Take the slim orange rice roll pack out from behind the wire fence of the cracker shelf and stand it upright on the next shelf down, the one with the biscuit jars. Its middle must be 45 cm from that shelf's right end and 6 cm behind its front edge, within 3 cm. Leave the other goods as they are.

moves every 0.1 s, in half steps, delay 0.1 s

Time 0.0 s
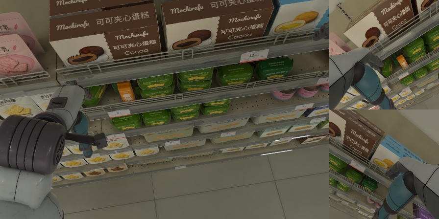C568 R580646334501600500485500599119t521486652i530630654m506630655e680652297 L442667310500600500515500401119t521514652i530370654m506370654e420670188

hold
L502502499503504503500t500497501i500503501m500504500
L505506497505508506500t500493501i500507501m500507500
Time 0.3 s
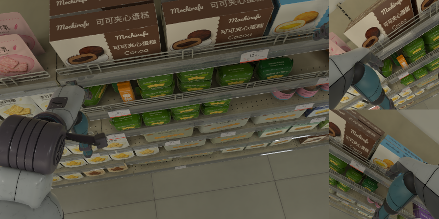C568 R580646334501600500485500599119t521486652i530630654m506630655e680652297 L442667310500600500514500401119t521513652i530370654m506370654e420670188

L510512493510514513500t500490501i500510501m500510500
L515516489515518517500t500490500i500510500m500510500
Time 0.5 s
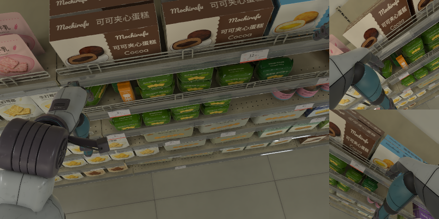C568 R580646334501600500485500599119t521486652i530630654m506630655e680652297 L443668310497600503511503401112t522508653i530377655m506375654e419671188

L516518488517522518500t500490500i500509500m500511500
L516520488520524519500t500490500i500510500m500511500
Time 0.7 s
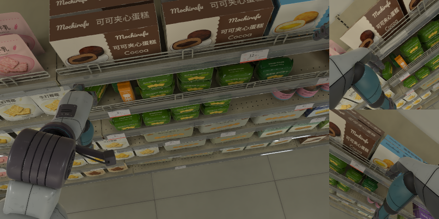C568 R580646334501600500485500599119t521486652i530630654m506630655e680652297 L444670309490599509503509401099t522501653i530383655m506382654e418675186

L516522488521524521500t500489500i500510500m500511500
L516524488519524522500t500489500i500510500m500511500
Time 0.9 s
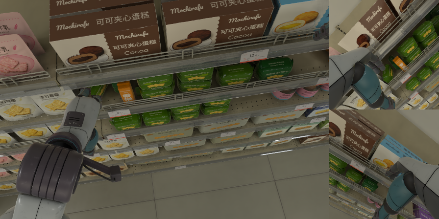C568 R580646334501600500485500599119t521486652i530630654m506630655e680652297 L445672308484597517494517402085t522495653i530390655m506389654e415682185

L517522490519526522500t500489500i500510500m500511500
L517524490518526520500t500490500i500511500m500511500
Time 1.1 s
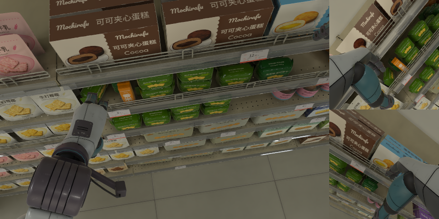C568 R580646334501600500485500599119t521486652i530630654m506630655e680652297 L447674307478594526484522404072t522488653i530396655m506397654e413690184

L515524493518526520500t500490500i500510500m500505500
L514524496519524522500t500498500i500505500m500505500
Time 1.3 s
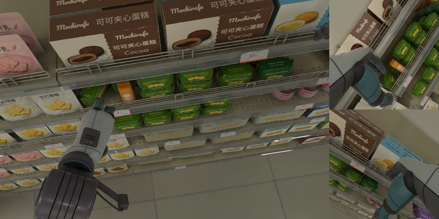C568 R580646334501600500485500599119t521486652i530630654m506630655e680652297 L448676306474590534473527408058t522482653i530403655m506403655e411698183

L513524500519524522500t500498500i500503500m500504500
L514524502519524522500t500497500
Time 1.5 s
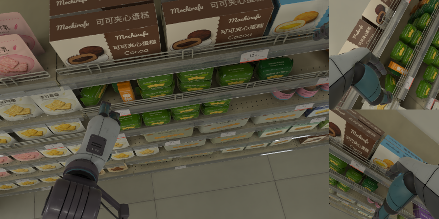C568 R580646334501600500485500599119t521486652i530630654m506630655e680652297 L450678307470585543463531412053t522479653i530406655m506405654e409706184

L513524505519526522500t500494499i500506499
L512524508519526522500t500499500i500501500
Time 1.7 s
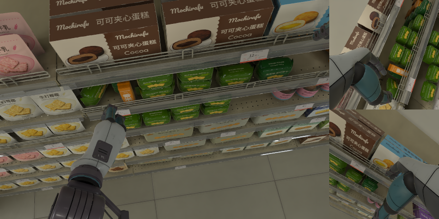C568 R580646334501600500485500599119t521486652i530630654m506630655e680652297 L451680307467579551453533418050t522478653i530408655m506408654e408715185

L510526508518526520500t500498500i500501500m500501500
L509526511518524520500t500501500i500498500m499500500
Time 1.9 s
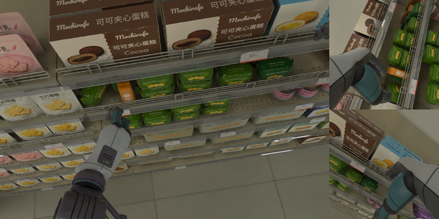C568 R580646334501600500485500599119t521486652i530630654m506630655e680652297 L452682308466573560443535425047t522476653i530410655m506408654e408723186

L509526514521524521500m500499500
L511524515521524521500m500499500
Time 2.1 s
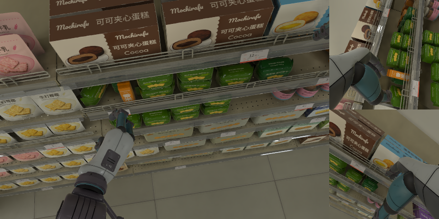C568 R580646334501600500485500599119t521486652i530630654m506630655e680652297 L453685310467566567435535433047t522476653i530409655m506408654e408732188

L509526516519526522500i500499500
L508526516519526522500
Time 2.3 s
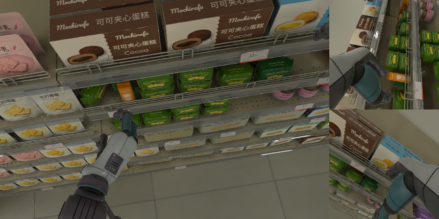C568 R580646334501600500485500599119t521486652i530630654m506630655e680652297 L454687312468558575426534442048t522476653i530408655m506407654e409740190

L508526518519526522500
L507526521519524522500
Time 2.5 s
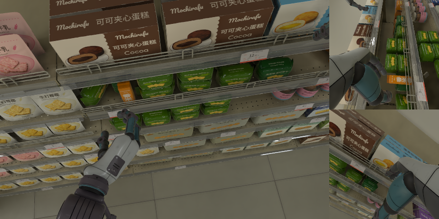C568 R580646334501600500485500599119t521486652i530630654m506630655e680652297 L455689314471550581419531451048t522476653i530408655m506407654e410747191

L507526521519524522500
L506526522519524522500
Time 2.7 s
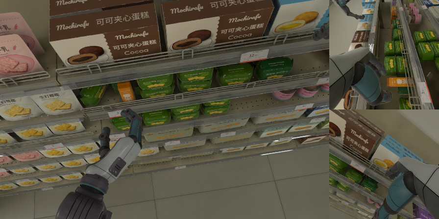C568 R580646334501600500485500599119t521486652i530630654m506630655e680652297 L456691316474542587412527460048t522476653i530408655m506407654e412754192

L506524522521526521500
L506524523521526521500
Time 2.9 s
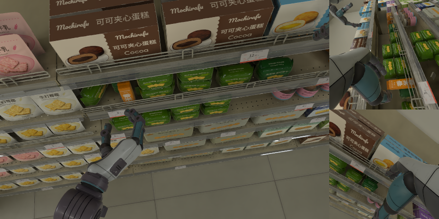C568 R580646334501600500485500599119t521486652i530630654m506630655e680652297 L457693318479534592407523470048t522476653i530408655m506407654e413760194

L506526523518524520500e516542515
L506526523519524522500e515534519
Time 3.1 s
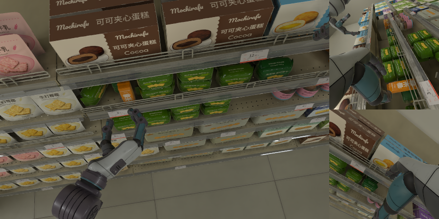C568 R580646334501600500485500599119t521486652i530630654m506630655e680652297 L458696321485526595404517480048t522476653i530408655m506407654e415766196

L506524522518524520500
L506522522517522518500
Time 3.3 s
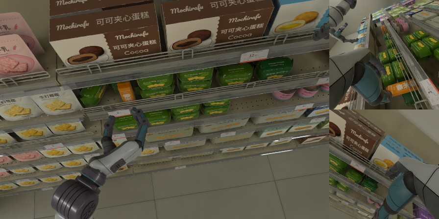C568 R580646334501600500485500599119t521486652i530630654m506630655e680652297 L459698323492519598401511490048t522476653i530408655m506407654e417770197

L504518518514518516500
L502514514510514513500
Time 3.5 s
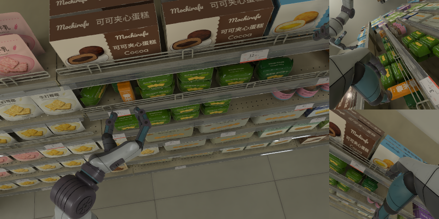C568 R580646334501600500485500599119t521486652i530630654m506630655e680652297 L459700325498512599400505498048t522476653i530408655m506407654e419774200

L501506506506508508500
hold
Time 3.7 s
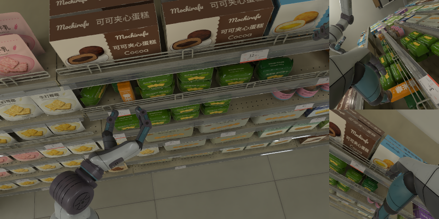C568 R580646334501600500485500599119t521486652i530630654m506630655e680652297 L460701327502509600400501502048t522476653i530408655m506407654e420776202

hold
hold
L500500504
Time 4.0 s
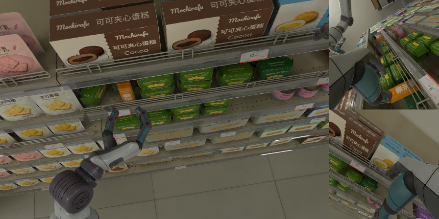C568 R580646334501600500485500599119t521486652i530630654m506630655e680652297 L460701327503509600400500503048t522476653i530408655m506407654e420776203

L497502521
L493504538
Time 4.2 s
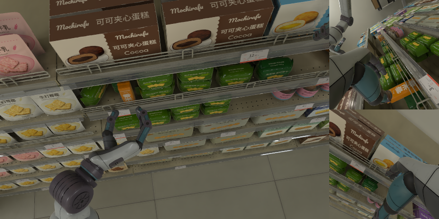C568 R580646334501600500485500599119t521486652i530630654m506630655e680652297 L460701327503509600400500503048t522476653i530408655m506407654e420776203

L490504551
L490504555
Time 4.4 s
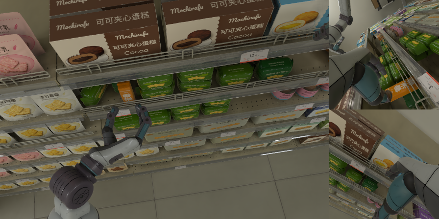C568 R580646334501600500485500599119t521486652i530630654m506630655e680652297 L459701331503509600400500503048t522476653i530408655m506407654e419775204

L493502552e492478521
L494502545
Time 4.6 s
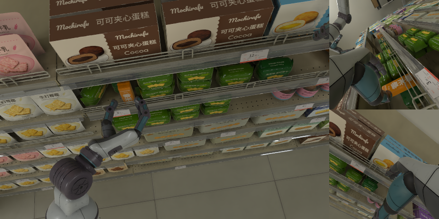C568 R580646334501600500485500599119t521486652i530630654m506630655e680652297 L458702336503509600400500503048t522476653i530408655m506407654e419773207

L493500538
L495500533
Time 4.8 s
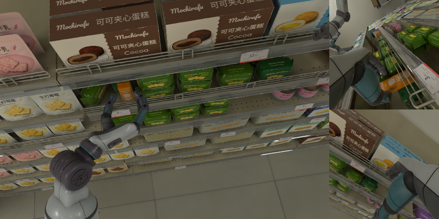C568 R580646334501600500485500599119t521486652i530630654m506630655e680652297 L457702341503509600400500503048t522476653i530408655m506407654e418770210

L498500519
L499500507
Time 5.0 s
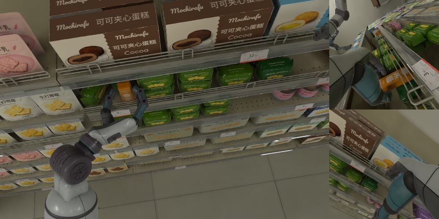C568 R580646334501600500485500599119t521486652i530630654m506630655e680652297 L457702345503509600400500503048t522476653i530408655m506407654e418769212

hold
hold
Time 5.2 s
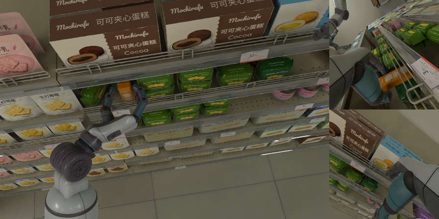C568 R580647334501600500485500599119t521486652i530630654m506630655e680652297 L457702346503509600400500503048t522476653i530408655m506407654e418769213

Lt500499500i500501500m500501500
Lt500496500i500505500m500505500
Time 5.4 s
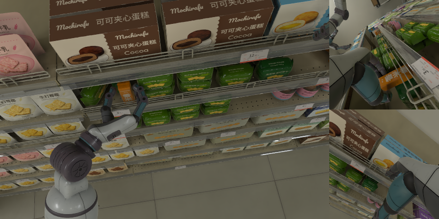C568 R580646334501600500485500599119t521486652i530630654m506630655e680652297 L457702345503509600400500503048t522476653i530408655m506407654e418769213

Lt500492500i500508500m500508500
Lt500490500i500510500m500510500
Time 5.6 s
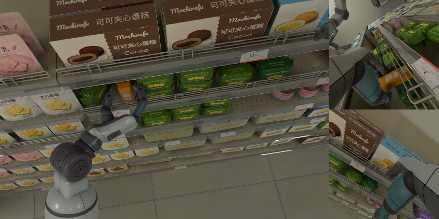C568 R580646334501600500485500599119t521486652i530630654m506630655e680652297 L457702346503509600400500503046t522475653i530410655m506409654e418769213

Lt500490500i500510500m500511500
Lt500492500i500505500m500505500
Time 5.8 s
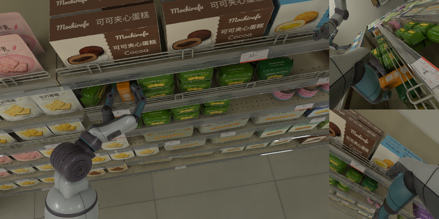C568 R580646334501600500485500599119t521486652i530630654m506630655e680652297 L457702346503509600400500503033t522469653i530416655m506415655e418769213

Lt499497500i500504500m500504500
Lt499497500
